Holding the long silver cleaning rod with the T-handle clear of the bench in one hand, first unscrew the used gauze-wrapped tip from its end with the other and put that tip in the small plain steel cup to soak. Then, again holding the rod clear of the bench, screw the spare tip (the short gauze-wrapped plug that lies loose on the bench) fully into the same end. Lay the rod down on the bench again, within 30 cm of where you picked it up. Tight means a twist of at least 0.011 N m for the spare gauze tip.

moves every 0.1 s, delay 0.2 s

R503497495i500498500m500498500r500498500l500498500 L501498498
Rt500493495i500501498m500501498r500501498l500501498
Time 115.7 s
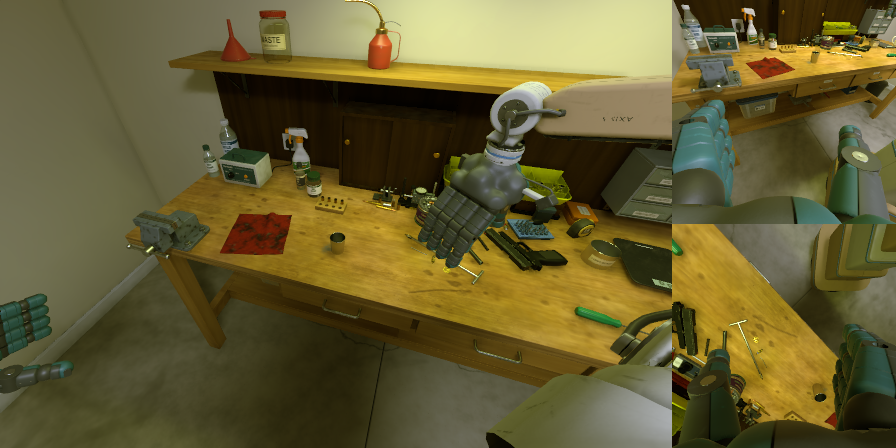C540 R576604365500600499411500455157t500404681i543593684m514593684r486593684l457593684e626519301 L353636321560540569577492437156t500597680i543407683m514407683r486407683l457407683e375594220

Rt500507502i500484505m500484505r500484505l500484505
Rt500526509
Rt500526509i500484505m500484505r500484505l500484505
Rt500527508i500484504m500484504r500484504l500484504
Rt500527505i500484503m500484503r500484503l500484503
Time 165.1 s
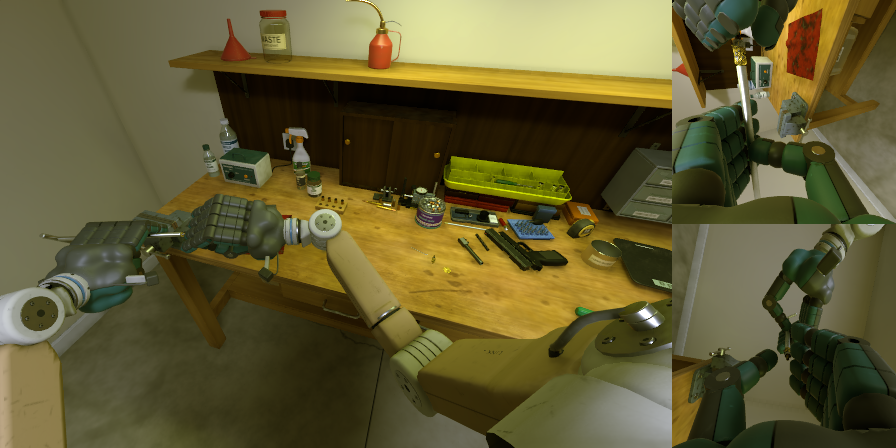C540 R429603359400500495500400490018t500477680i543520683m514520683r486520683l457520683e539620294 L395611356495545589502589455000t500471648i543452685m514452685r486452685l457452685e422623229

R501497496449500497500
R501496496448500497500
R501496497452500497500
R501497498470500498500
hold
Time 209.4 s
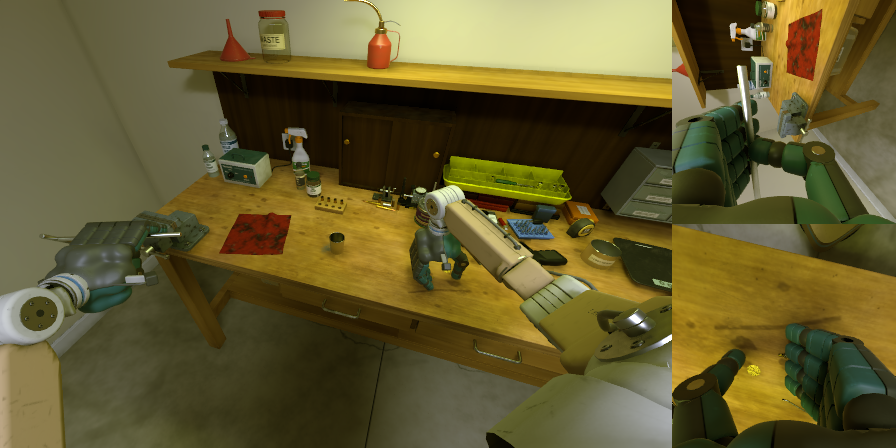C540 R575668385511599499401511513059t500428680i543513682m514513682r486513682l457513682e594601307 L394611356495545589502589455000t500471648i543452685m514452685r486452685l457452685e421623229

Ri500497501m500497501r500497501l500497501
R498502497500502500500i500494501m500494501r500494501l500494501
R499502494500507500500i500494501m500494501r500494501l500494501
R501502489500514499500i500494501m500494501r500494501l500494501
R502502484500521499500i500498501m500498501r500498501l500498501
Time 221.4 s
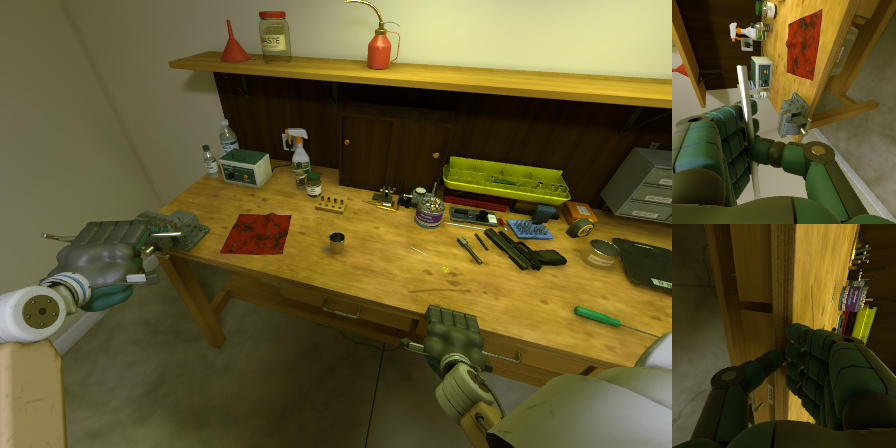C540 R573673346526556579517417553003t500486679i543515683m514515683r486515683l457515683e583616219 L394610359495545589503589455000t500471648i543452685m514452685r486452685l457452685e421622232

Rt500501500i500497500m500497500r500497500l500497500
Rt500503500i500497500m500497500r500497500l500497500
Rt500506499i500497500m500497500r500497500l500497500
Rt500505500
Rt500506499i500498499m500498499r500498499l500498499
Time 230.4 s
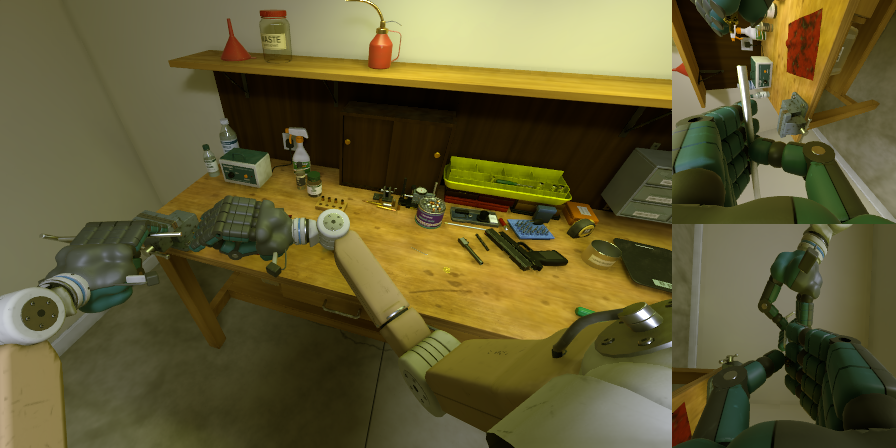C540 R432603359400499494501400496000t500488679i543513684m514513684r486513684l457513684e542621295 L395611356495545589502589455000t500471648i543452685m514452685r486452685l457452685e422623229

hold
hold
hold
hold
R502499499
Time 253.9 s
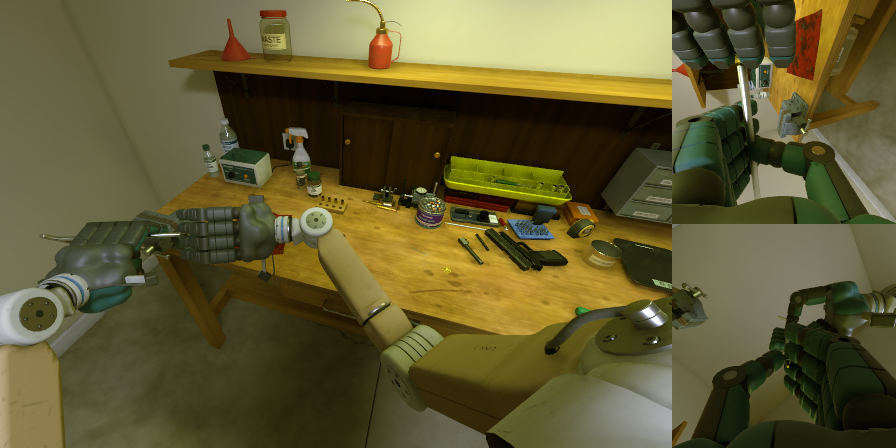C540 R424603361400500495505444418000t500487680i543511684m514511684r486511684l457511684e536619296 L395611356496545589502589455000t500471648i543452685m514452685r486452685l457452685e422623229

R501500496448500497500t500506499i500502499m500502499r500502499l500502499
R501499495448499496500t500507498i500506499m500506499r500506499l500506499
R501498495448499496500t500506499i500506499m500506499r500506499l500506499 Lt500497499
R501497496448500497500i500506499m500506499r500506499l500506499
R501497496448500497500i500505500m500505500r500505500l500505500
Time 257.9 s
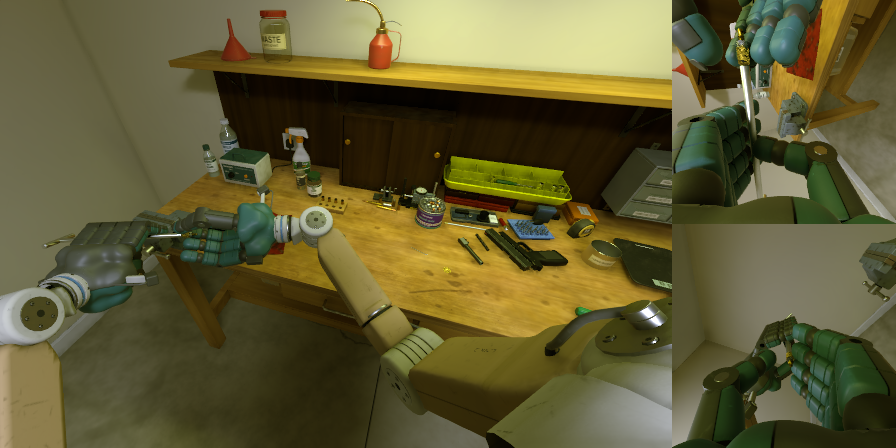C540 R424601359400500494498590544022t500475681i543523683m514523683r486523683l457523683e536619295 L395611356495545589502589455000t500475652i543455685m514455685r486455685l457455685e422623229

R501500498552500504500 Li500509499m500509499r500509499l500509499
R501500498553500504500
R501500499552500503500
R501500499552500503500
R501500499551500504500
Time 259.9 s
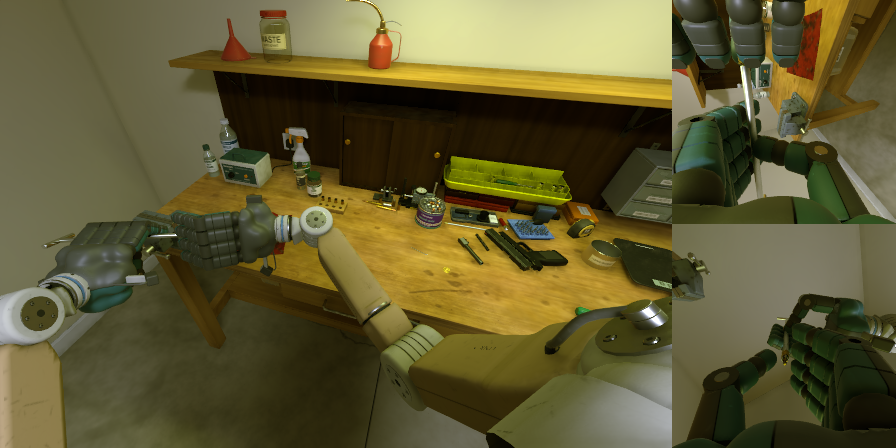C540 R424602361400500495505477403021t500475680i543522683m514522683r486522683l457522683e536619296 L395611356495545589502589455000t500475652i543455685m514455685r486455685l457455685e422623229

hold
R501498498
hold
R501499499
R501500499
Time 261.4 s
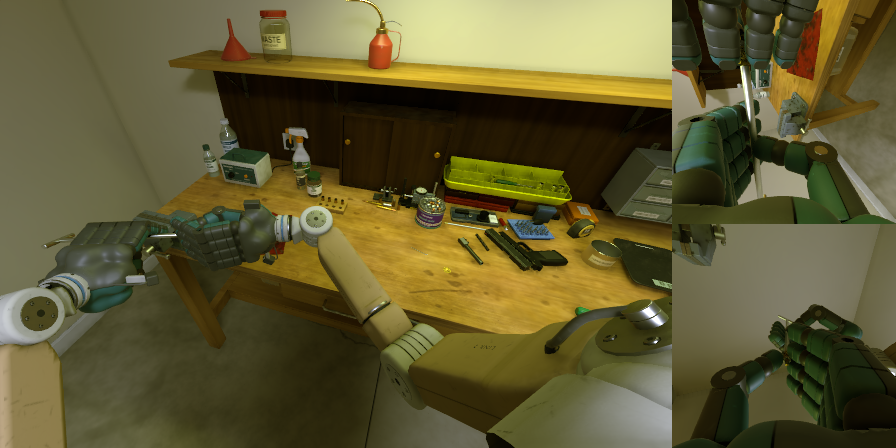C540 R424602361400500495505503400004t500486680i543515684m514515684r486515684l457515684e536619297 L395611356495545589502589455000t500475652i543455685m514455685r486455685l457455685e422623229

Rt500506500i500491498m500491498r500491498l500491498
Rt500508498
Rt500509497i500496499m500496499r500496499l500496499
R501498499t500510495i500500499m500500499r500500499l500500499
hold
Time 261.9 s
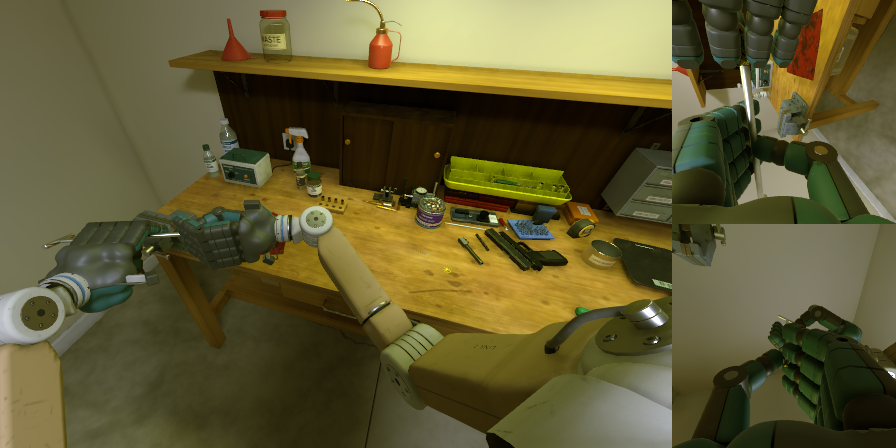C540 R424602361400500495505503400000t500486681i543508683m514508683r486508683l457508683e536619296 L395611356495545589503589455000t500475652i543455685m514455685r486455685l457455685e422623229

R501498499497500500500
R501499499478500499500
R501499498458500497500
R501499498450500496500
R502499498448500497500
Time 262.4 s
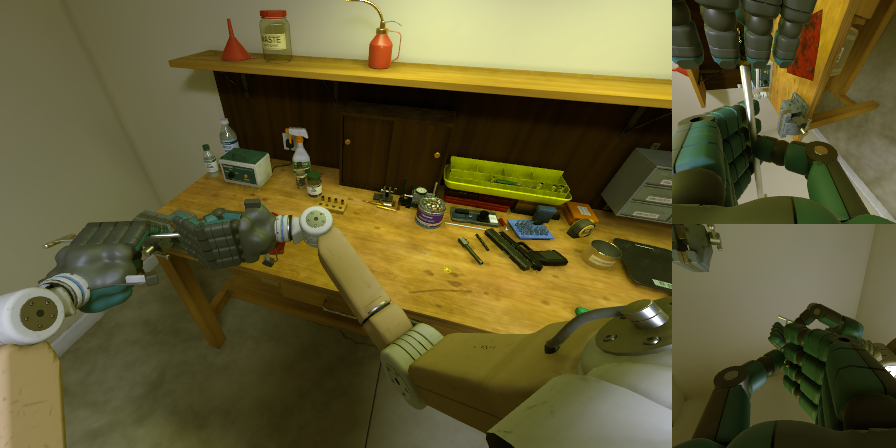C540 R424602361400500495505488401000t500488680i543510683m514510683r486510683l457510683e536618297 L395611356495545589503589455000t500475652i543455685m514455685r486455685l457455685e422623229

R502499497447500497500
R501499497448500497500
R501498497448500496500
R501498498448500496500
R502498498448500497500 Li500509499m500509499r500509499l500509499
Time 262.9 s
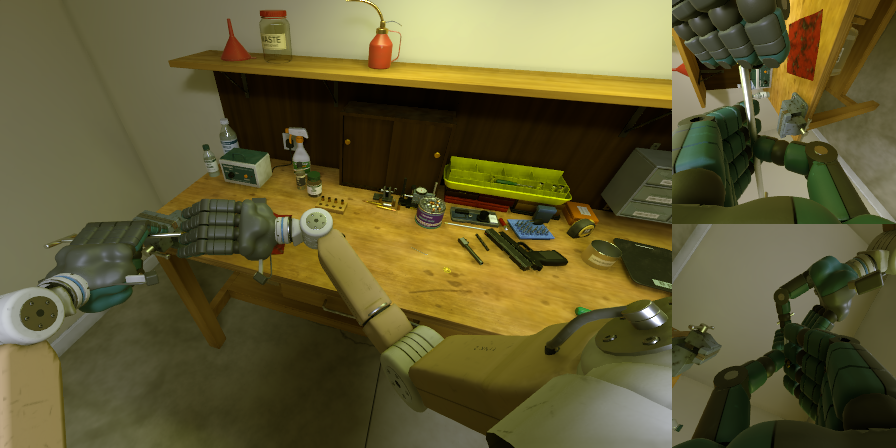C540 R424603360400500495503411455000t500488680i543510683m514510683r486510683l457510683e536619296 L395611356495545589503589455000t500475653i543455685m514455685r486455685l457455685e422623229

R502497497448500497500
R502497497449500497500
R501496498448500497500
R501496498448500497500
R502496498448500497500
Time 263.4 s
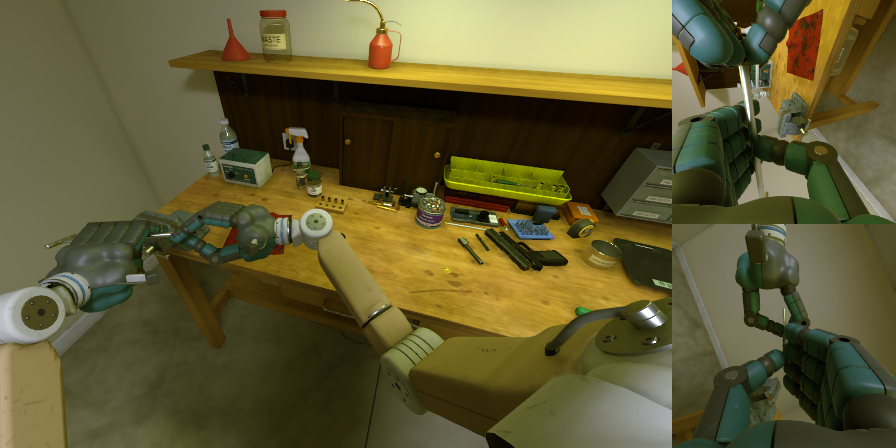C540 R424603359400500495497414551000t500488680i543510683m514510683r486510683l457510683e536619295 L395611356495545589503589455000t500475653i543456685m514456685r486456685l457456685e422623229

R502496499449500497500
R501496499448500497500
R501496499447500496500t500499500i500502500m500502500r500502500l500502500
R502496500448500496500t500498500i500503501m500503501r500503501l500503501
R502496500449500497500t500497500i500503501m500503501r500503501l500503501
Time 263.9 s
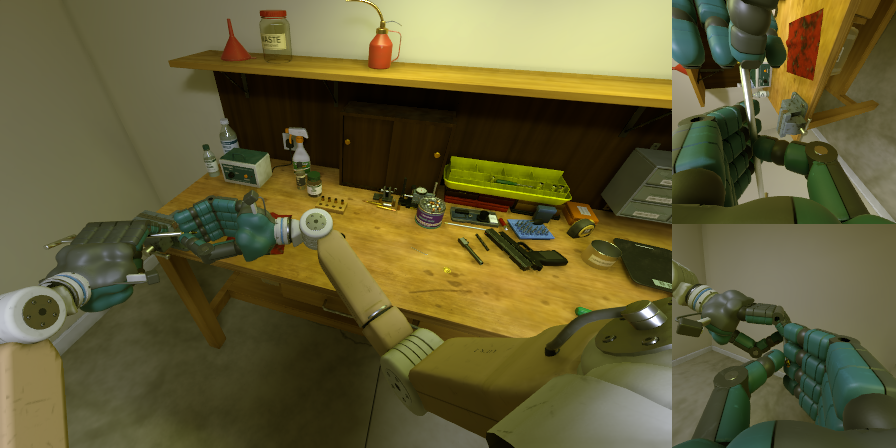C540 R424602359400500495495497600000t500488680i543510683m514510683r486510683l457510683e536619295 L395611356495545589503589455000t500475653i543456685m514456685r486456685l457456685e423623229

R501497500448500497500
R501497500448500497500t500501499
R501497501449500497500t500503499i500499500m500499500r500499500l500499500
R501497501448500496500t500505499i500497500m500497500r500497500l500497500
R501498500448500496500t500506499i500495499m500495499r500495499l500495499
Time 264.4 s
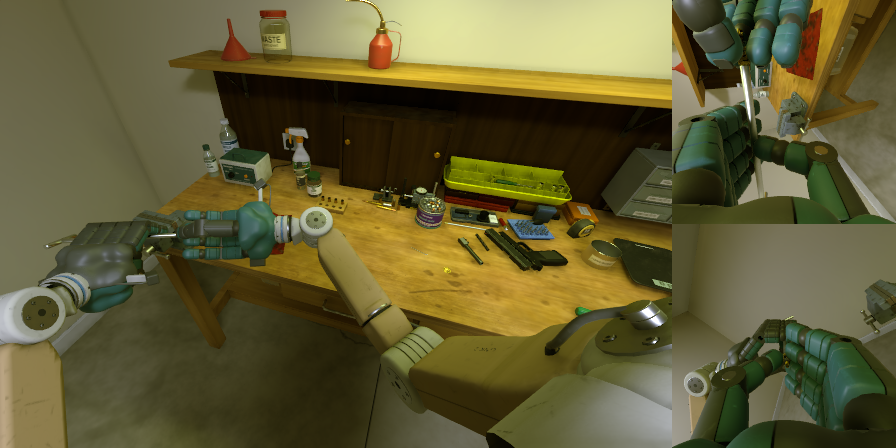C540 R424602359400500494496577564002t500485680i543513684m514513684r486513684l457513684e536619295 L395611356495546589503589455000t500476653i543456685m514456685r486456685l457456685e422623229

R501498500448500496500t500507499i500494498m500494498r500494498l500494498
R501498500449500497500 Lt500495496i500509499m500509499r500509499l500509499
R501499501448500497500i500496497m500495497r500495497l500496497
R501499500452500497500t500505498m500497497r500497497
R501498500470500498500
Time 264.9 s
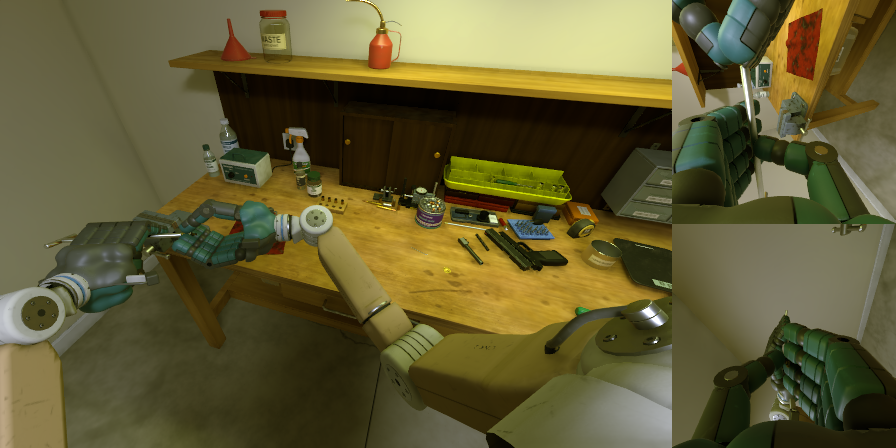C540 R424601360400500494502592460000t500488680i543510684m514510684r486510684l457510684e536619296 L395611356495545589503589455000t500476653i543456685m514456685r486456685l457456685e422623229

R501498499490500499500
hold
hold
Rt500499500i500501501m500501501r500501501l500501501
hold
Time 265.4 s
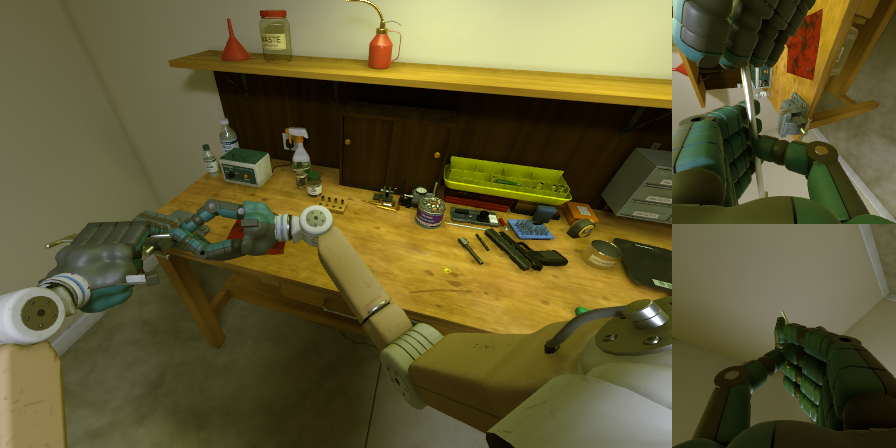C540 R424602361400500494504564423000t500489680i543510682m514510682r486510682l457510682e536618297 L395611356495545589503589455000t500476653i543456685m514456685r486456685l457456685e422623229

R502499498i500501500m500501500r500501500l500501500
Rt500499500
Rt500499500i500501499m500501499r500501499l500501499
R501498499t500498499i500502499m500502499r500502499l500502499
Rt500492500i500506500m500506500r500506500l500506500
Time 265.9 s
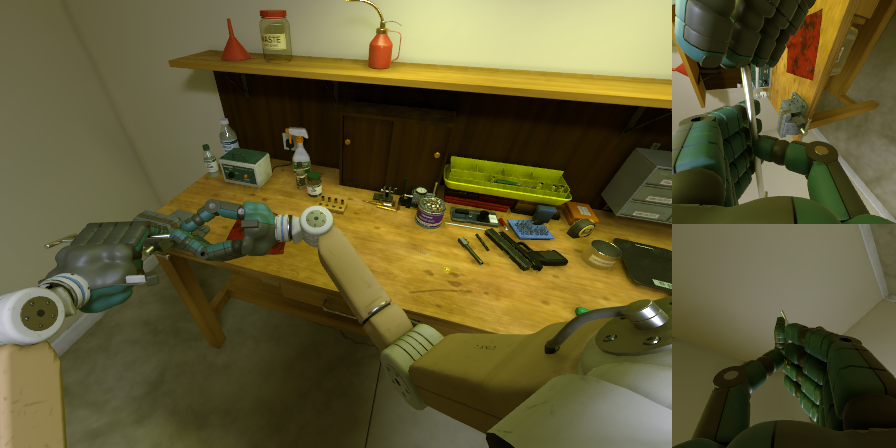C540 R424602361400500494504564423000t500487680i543512683m514512683r486512683l457512683e536619296 L395611356495545589503589455000t500476653i543457685m514457685r486457685l457457685e422623229

Rt500490500i500507501m500510501r500510501l500507501
Rm500511501r500511501
Rm500507501r500507501
Ri500501500m500502500r500501500l500501500
Rm500499500
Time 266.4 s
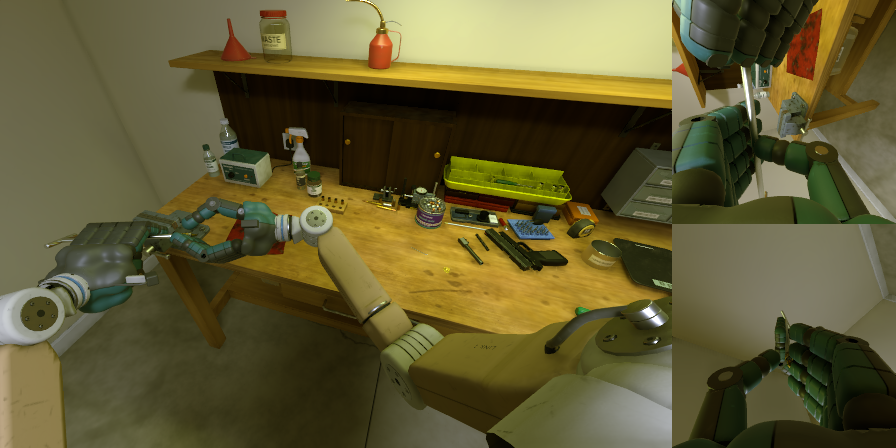C540 R424602361400500494504564423014t500480680i543519683m514519683r486519683l457519683e536619296 L395611356495545589502589455000t500476653i543457685m514457685r486457685l457457685e422623229

R501498498503500500500
R501498498522500501500
R501498498542500503500
R501498498551500504500
R501498498552500504500
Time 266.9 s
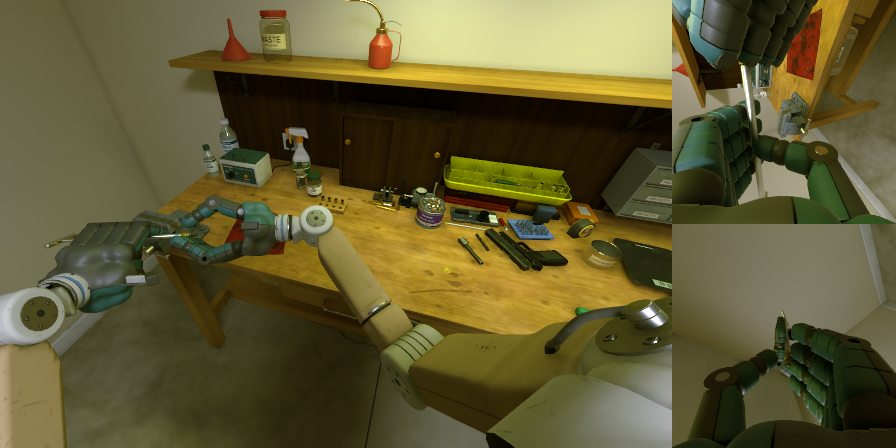C540 R424602360400500494504574433018t500477680i543521683m514521683r486521683l457521683e536619296 L395611356495545589502589455000t500476653i543457685m514457685r486457685l457457685e422623229

R501498497553500504500
R501498497552500504500
R501498498552500504500
R501498498552500504500
R501499498552500504500
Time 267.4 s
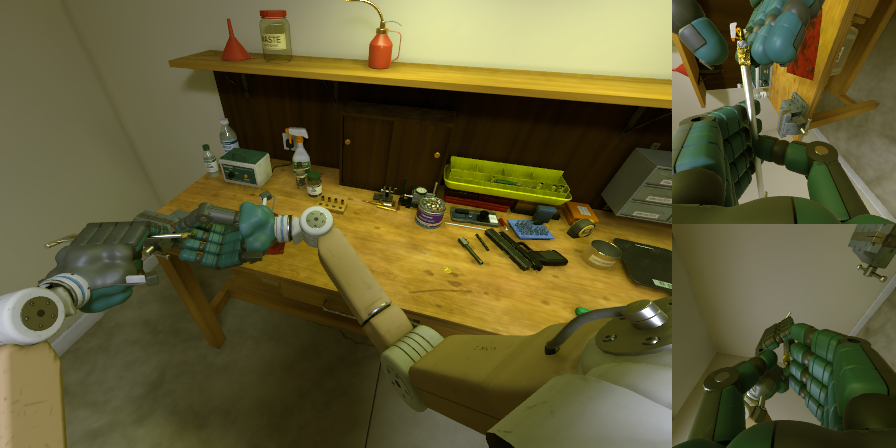C540 R424602360400500494499599516018t500477680i543520683m514520683r486520683l457520683e536619296 L395611356495545589502589455000t500476653i543457685m514457685r486457685l457457685e422623229

R501500498552500503500
R501500498552500503500
R501499498553500504500
R501499498553500504500
R501499499552500504500
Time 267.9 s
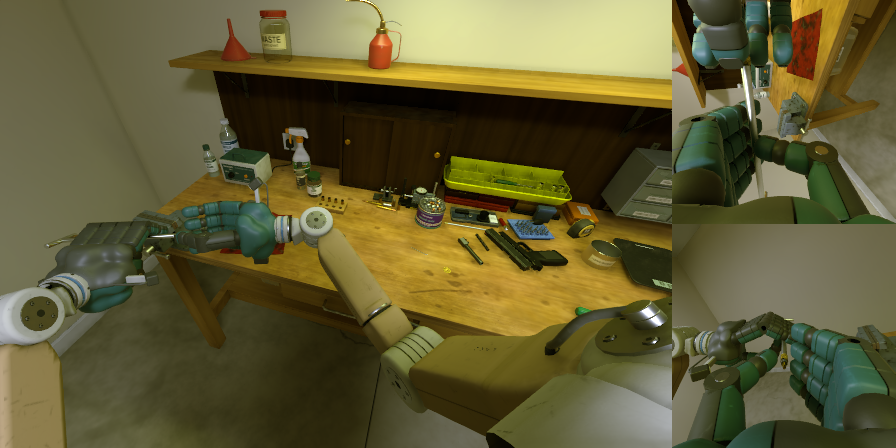C540 R424602360400500494495530595018t500477680i543520683m514520683r486520683l457520683e536619295 L395611356495545589502589455000t500476653i543457685m514457685r486457685l457457685e422623229

R501499499551500504500
R501500500552500504500
R501500500552500503500
R501499500553500503500
R501498499552500504500
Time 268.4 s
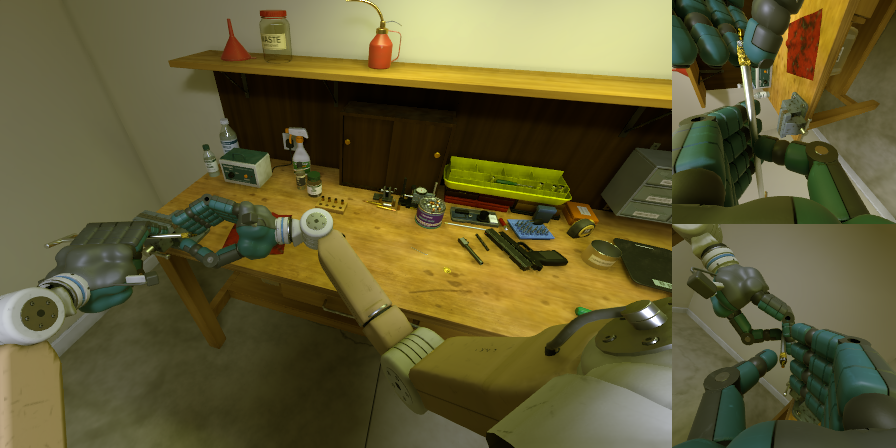C540 R424603360400499494496436577018t500477680i543520683m514520683r486520683l457520683e536619295 L395611356495545589502589455000t500476653i543457685m514457685r486457685l457457685e422623229

R501498500552500504500
R501498500552500503500
R501498500552500503500
R501498500552500504500
R501498500551500504500
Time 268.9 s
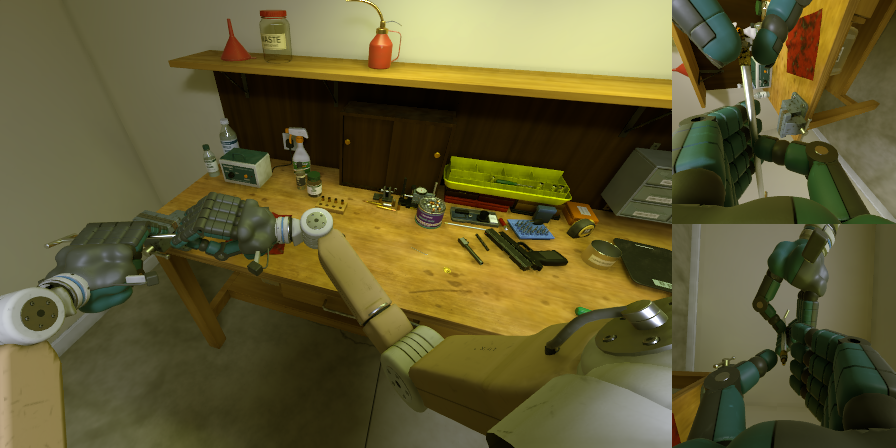C540 R424603360400500494501401487018t500477680i543520683m514520683r486520683l457520683e536619296 L395611356495545589502589455000t500476653i543457685m514457685r486457685l457457685e422623229

R501498500551501504500
R501498500552501503500
R501497499552500503500
R501496499549500503500
R501498500530500502500
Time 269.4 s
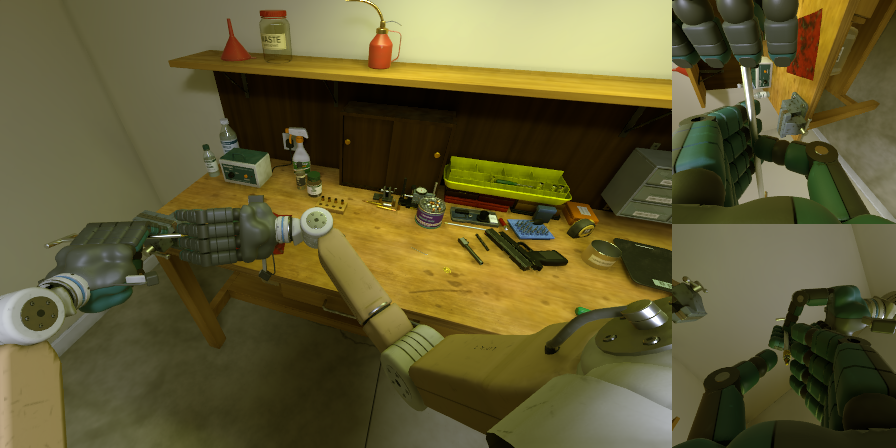C540 R424603361400500495505457410018t500477680i543520683m514520683r486520683l457520683e536619296 L395611356495545589502589455000t500476653i543457685m514457685r486457685l457457685e422623229

R501498499510500501500
hold
hold
R500499498
R500499497
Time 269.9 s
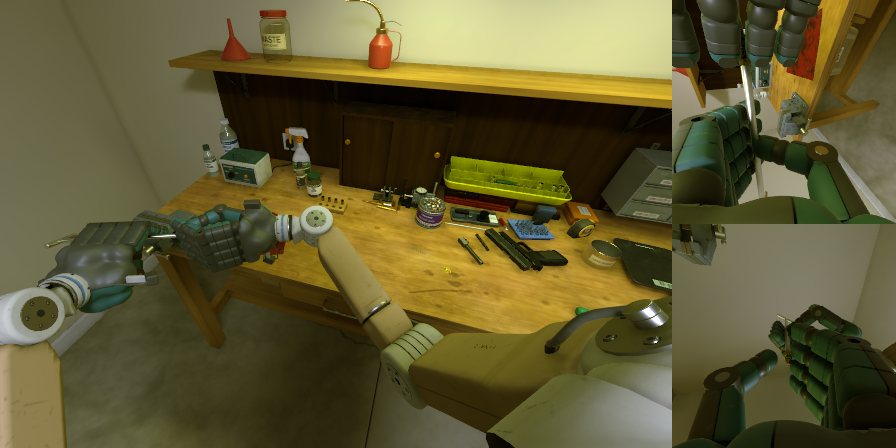C540 R424602361400500495505503400018t500477680i543520683m514520683r486520683l457520683e536618297 L395611356495545589502589455000t500476653i543457685m514457685r486457685l457457685e422623229

hold
hold
hold
Rt500513499i500494501m500494501r500494501l500494501
hold
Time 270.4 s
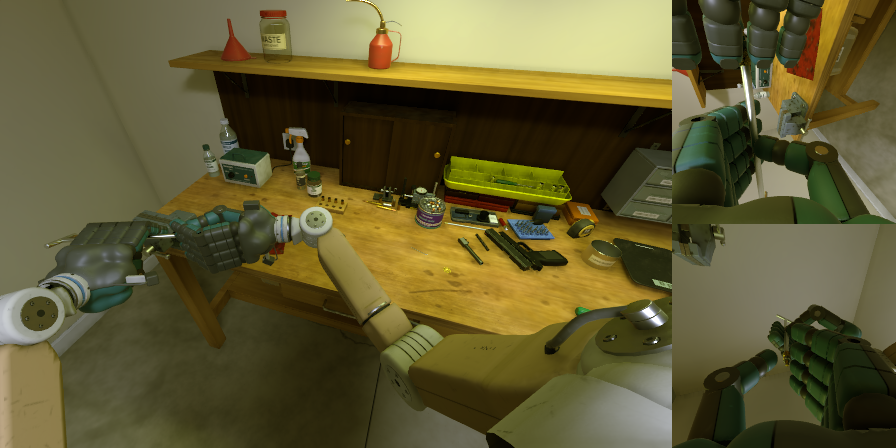C540 R424602361400500495505503400018t500477680i543520683m514520683r486520683l457520683e536619296 L395611356495545589502589455000t500476653i543457685m514457685r486457685l457457685e422623229

Ri500493500m500493500r500493500l500493500
Ri500495500m500495500r500495500l500495500
Rt500505498i500495499m500495499r500495499l500495499
Rt500506498i500493499m500493499r500493499l500493499
Rt500508496i500492498m500492498r500492498l500492498
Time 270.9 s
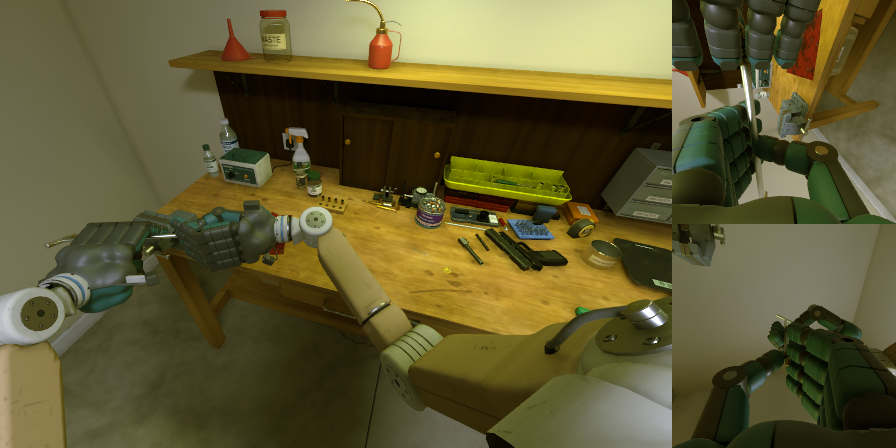C540 R424602361400500495505503400002t500487680i543514684m514514684r486514684l457514684e536619296 L395611356495545589502589455000t500476653i543457685m514457685r486457685l457457685e422623229

Rt500510496i500492498m500492498r500492498l500492498
Rt500511495i500494498m500494498r500494498l500494498
Rt500512495i500497498m500497498r500497498l500497498
hold
hold
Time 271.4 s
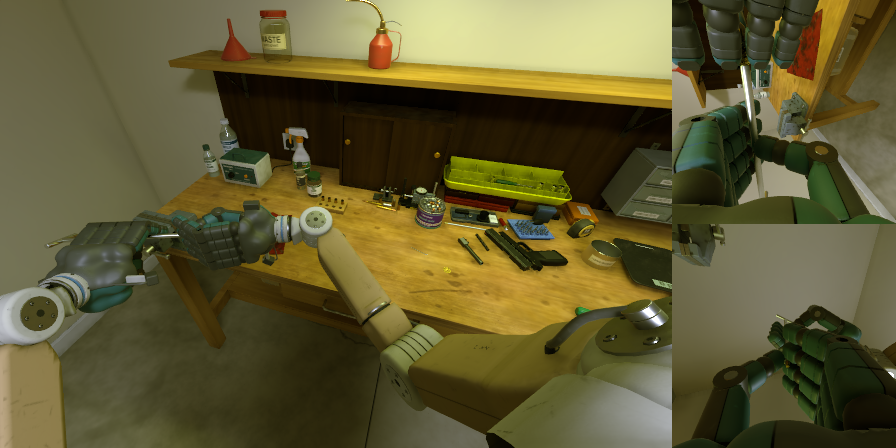C540 R424602361400500495505503400000t500488679i543508683m514508683r486508683l457508683e536619296 L395611356495545589503589455000t500476653i543457685m514457685r486457685l457457685e422623229

hold
hold
hold
R502498498
hold
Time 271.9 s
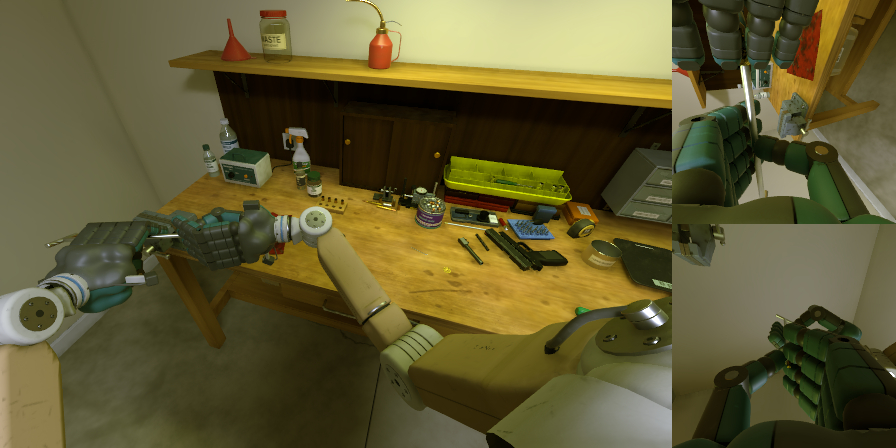C540 R424602361400500494505503400000t500490679i543509683m514510683r486509683l457509683e535619296 L395611356496545589502589455000t500476653i543457685m514457685r486457685l457457685e422623229

hold
R501499498478500499500
R501499498456500497500
R501499498448500496500
R501499498448500497500
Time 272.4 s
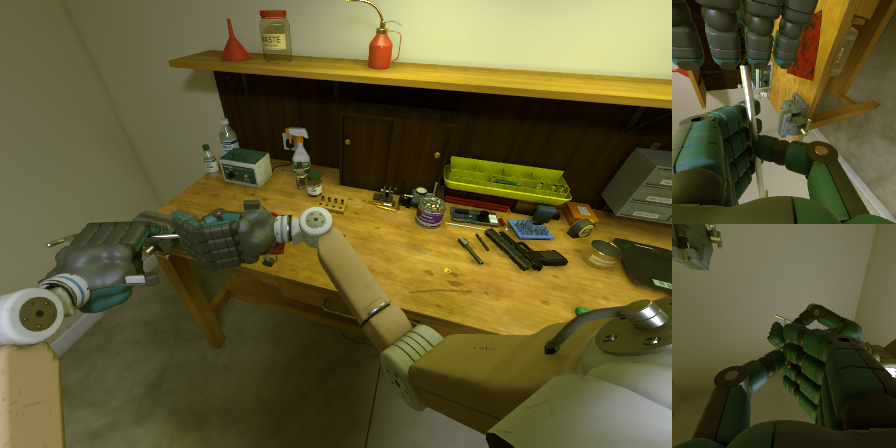C540 R424602360400500495505499400000t500490679i543509683m514510683r486509683l457509683e535619296 L395611356496545589502589455000t500476653i543457685m514457685r486457685l457457685e422623229

R502499497448500497500
R502499497448500496500
R501498497448500496500
R501498497451500497500
R502498498470500499500
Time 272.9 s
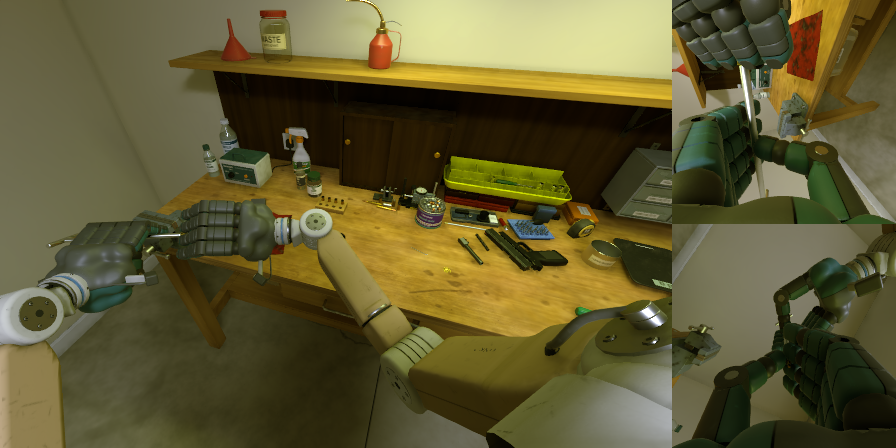C540 R424603360400500495502411455000t500490679i543509683m514509683r486509683l457509683e536619295 L395611356496545589503589455000t500476653i543457685m514457685r486457685l457457685e422623229

R502497499490500500500
hold
hold
R501498498479500498500 Li500509499m500509499r500509499l500509499
R501497497456500497500
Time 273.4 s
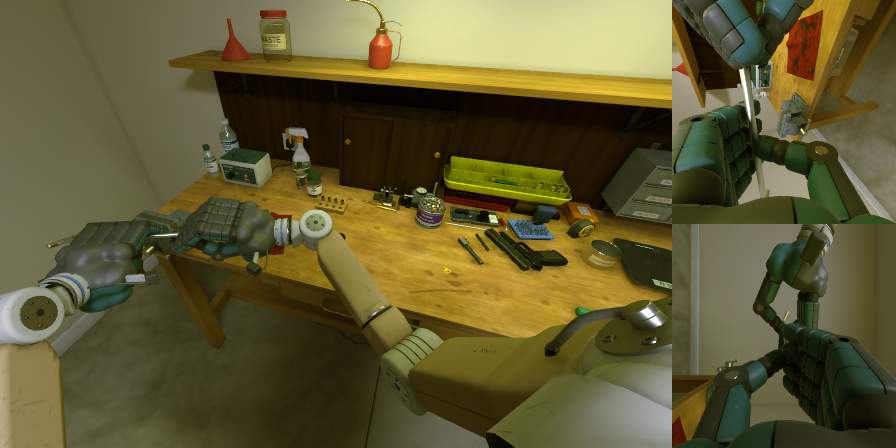C540 R424603359400500494500400501000t500490679i543509683m514509683r486509683l457509683e535619295 L395611356495545589503589455000t500476653i543457685m514457685r486457685l457457685e422623229

R502497497448500497500
R502496497448500497500
R501496498448500496500
R501496499448500496500t500497501i500505502m500505502r500505502l500505502
R502496499448500497500t500496501i500508503m500508503r500508503l500508503
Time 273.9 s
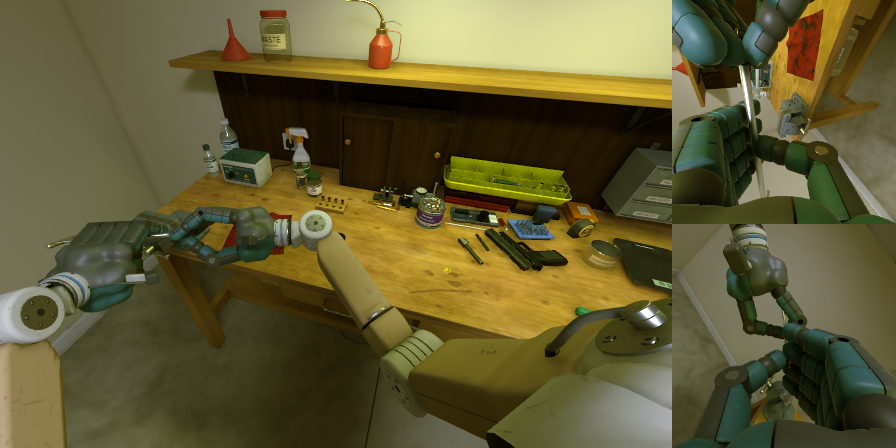C540 R423602360400500494497420560000t500491678i543509683m514509683r486509683l457509683e535619296 L394610358495545589504589455000t500476653i543457685m514457685r486457685l457457685e422622231

R502496499452500497500t500494501i500511503m500511503r500511503l500511503
R501497499470500498500t500495501i500509503m500510503r500509503l500509503
Rt500497500i500505501m500505501r500505501l500505501
Rt500501499i500497499m500497499r500497499l500497499
R501499499t500505499i500493498m500493498r500493498l500493498
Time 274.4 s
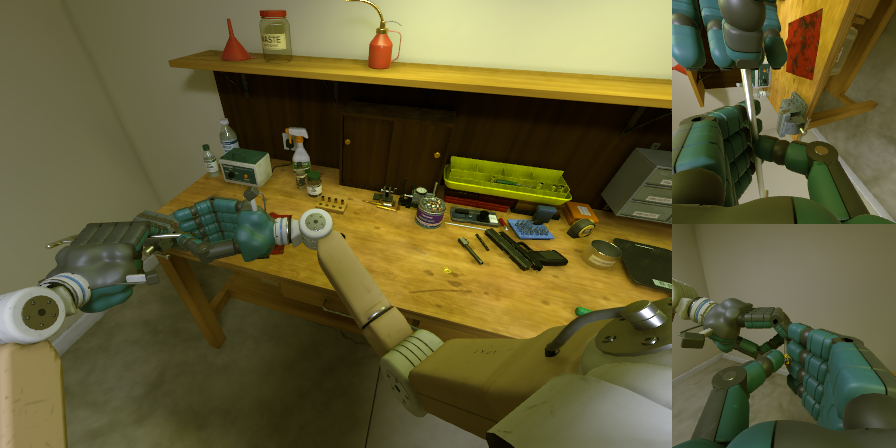C540 R424602358400500494494503600006t500486680i543517685m514517685r486517685l457517685e535619294 L395611356495546589503589454000t500476654i543457685m514457685r486457685l457457685e422623229

R501499499500500500500t500508498
Rt500511497i500495498m500495498r500495498l500495498
R502498499t500504499i500499500m500499500r500499500l500499500 Lt500495497
R503498499t500498500i500502500m500502500r500502500l500502500
Rt500496500i500503501m500503501r500503501l500503501
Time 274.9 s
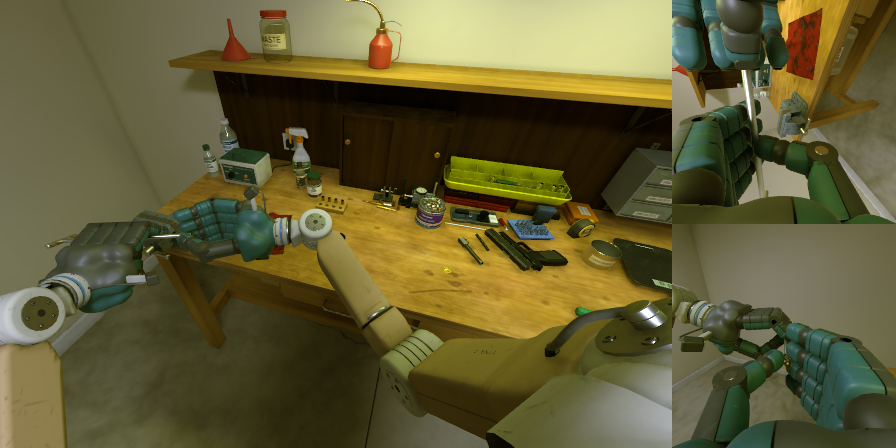C540 R424602358400500494494504600000t500488679i543514684m514514684r486514684l457514684e535620294 L395611356495545589503589455000t500476654i543457685m514457685r486457685l457457685e422623229

R504498500t500496500i500504500m500504500r500504500l500504500
Rt500496500i500504500m500504500r500504500l500504500
R503499500t500496500i500504500m500504500r500504500l500504500
R503499500t500490500i500508499m500508499r500508499l500508499
R504498500t500487500i500509499m500509499r500509499l500509499
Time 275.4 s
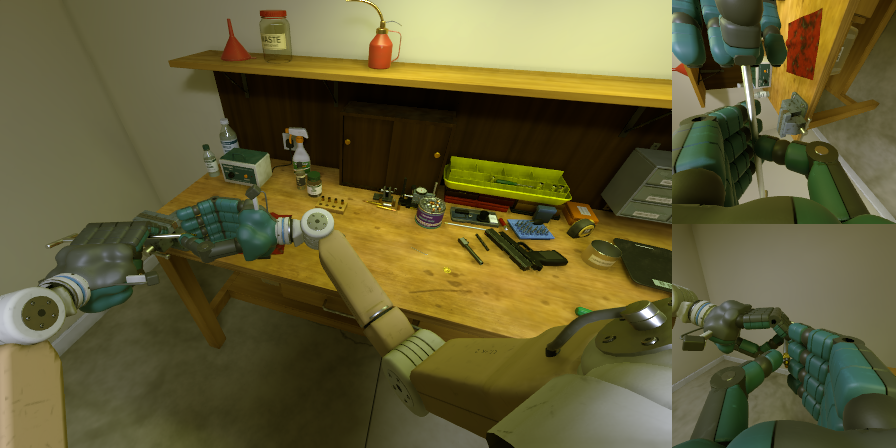C540 R424601360400500494494504600008t500484680i543517685m514517685r486517685l457517685e536619297 L394610358495545589503589455000t500477654i543457685m514457685r486457685l457457685e422622231

R507498499t500489501i500507499m500507499r500507499l500507499
R511498499i500503500m500503500r500503500l500503500
R516498499
R520498499
R523499500
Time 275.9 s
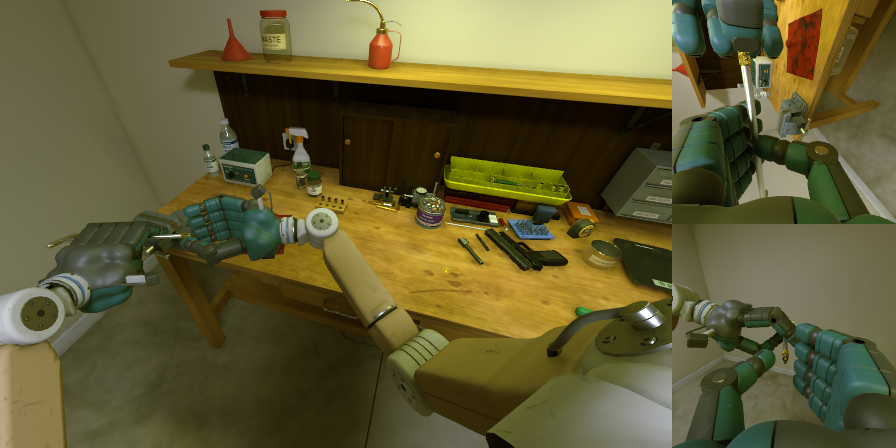C540 R428602359400500494494504600028t500473680i543527684m514527684r486527684l457527684e539620295 L395611356495545589502589455000t500477654i543457685m514457685r486457685l457457685e422623229

R525499500
R523498499
R518498499
R511498499
R505498499
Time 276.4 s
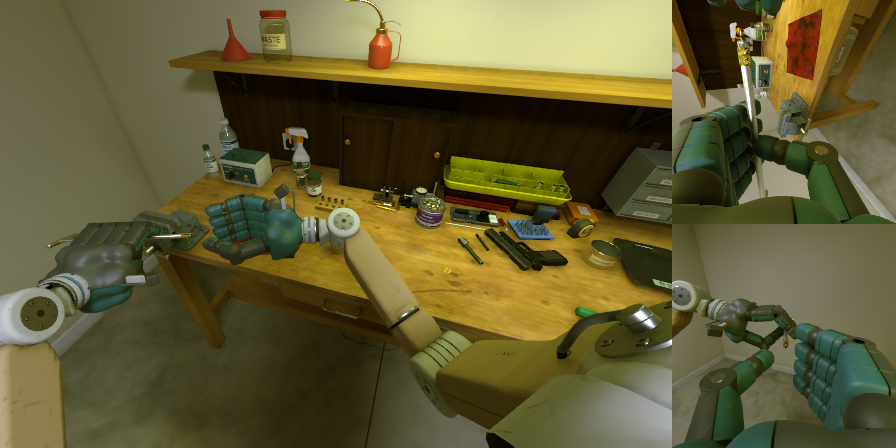C540 R439602359400500494494504600030t500471680i543527684m514527684r486527684l457527684e549621294 L395611356495545589502589455000t500477654i543457685m514457685r486457685l457457685e422623229

hold
hold
hold
hold
hold
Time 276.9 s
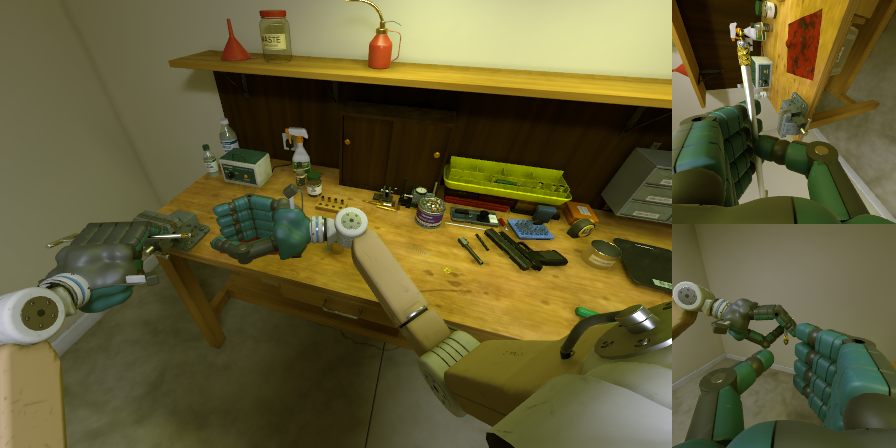C540 R443602359400500494494504600030t500471680i543527684m514527684r486527684l457527684e552621294 L395611356495545589502589455000t500477654i543457685m514457685r486457685l457457685e422623229

R500499499
hold
hold
R500498498
hold
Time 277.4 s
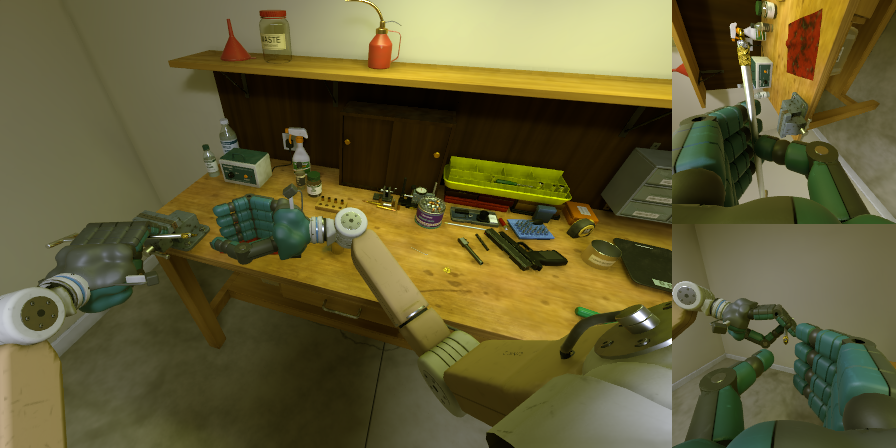C540 R443602360400500494494504600030t500471680i543527684m514527684r486527684l457527684e551621295 L395611356495545589502589455000t500477654i543457685m514457685r486457685l457457685e422623229

Rt500511500i500508500m500508500r500508500l500508500
Rt500519494i500511501m500511501r500511501l500511501
Rt500522491i500511501m500511501r500511501l500511501
Rt500521491i500512501m500512501r500512501l500512501
Rt500518491i500511500m500511500r500511500l500511500
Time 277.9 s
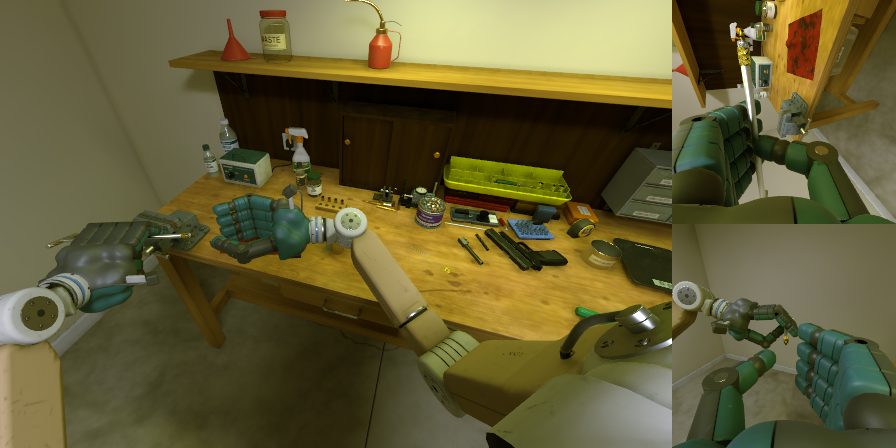C540 R442602359400500494494504600030t500474681i543530684m514530684r486530684l457530684e551621294 L395611356495545589502589455000t500477654i543457685m514457685r486457685l457457685e422623229

Rt500516493i500510500m500510500r500510500l500510500
Rt500515493i500510499m500510499r500510499l500510499
Rt500513495i500510499m500510499r500510499l500510499
Ri500510499m500510499r500510499l500510499
Ri500508499m500508499r500508499l500508499
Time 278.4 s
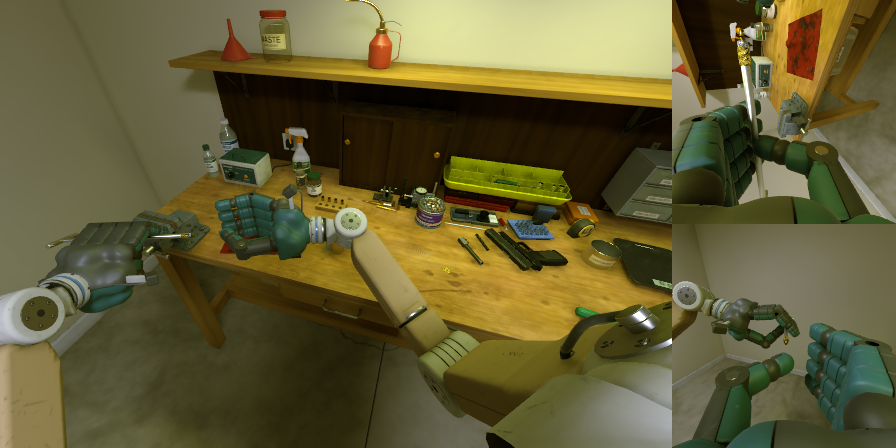C540 R442602359400500494494504600020t500502669i543547685m514547685r486547685l457547685e551621294 L395611356495545589502589455000t500477654i543457685m514457685r486457685l457457685e422623229

hold
hold
hold
R497497499497499499500 L497497498501502507500
R494495500493498498500 L493495498501504514500
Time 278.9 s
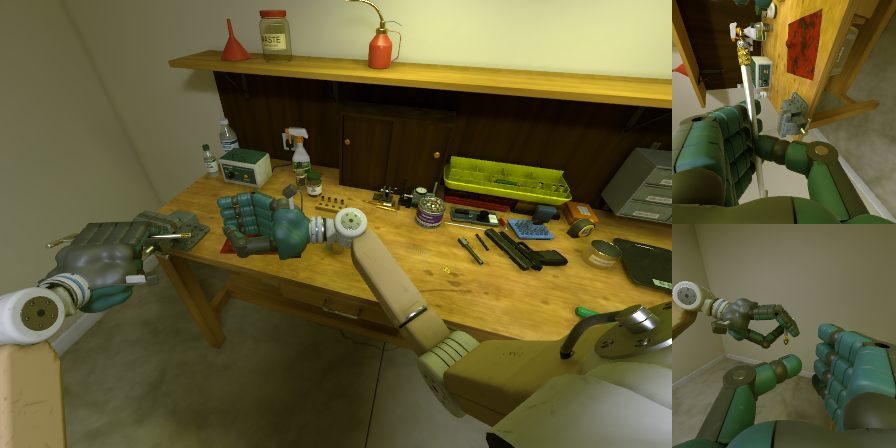C540 R442602359400500494494504600022t500511666i543558684m514558684r486558684l457558684e551621294 L395611356495545589502589455000t500477654i543457685m514457685r486457685l457457685e422623229

R491493500491498496500 L490494497501506520500
R490492499490498495500 L488493497502506524500
R489491499489497495500 L487493496501506526500
R488490499487496495500 L487493496501507527500
R488490500486497493500 L487493496501506527500
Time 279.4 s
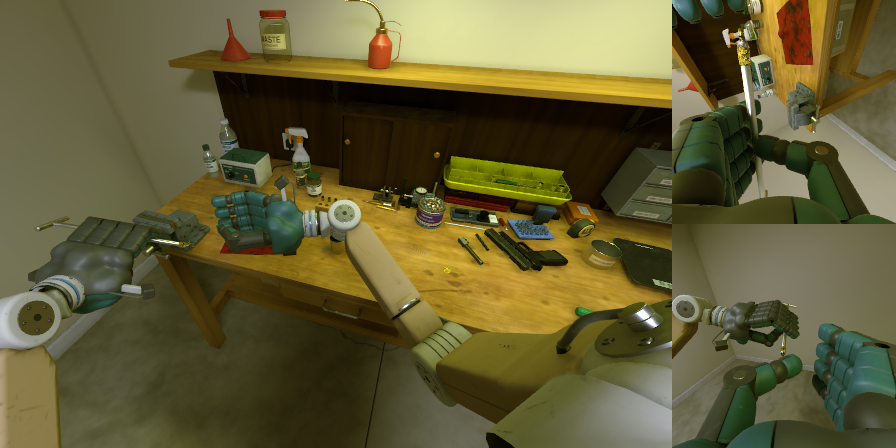C540 R439601360400504491492517598022t500511666i543558684m514558684r486558684l457558684e548619298 L390610356490541591474587458000t500477654i543457685m514457685r486457685l457457685e421623227

R488490500486497492500 L488493495500505527500
R488490499487498493500 L489492495499505527500
R488490499487498493500 L489493495499505527500
R489490499487499492500 L489493495499505527500
R489489499487499491500 L490493494499504527500
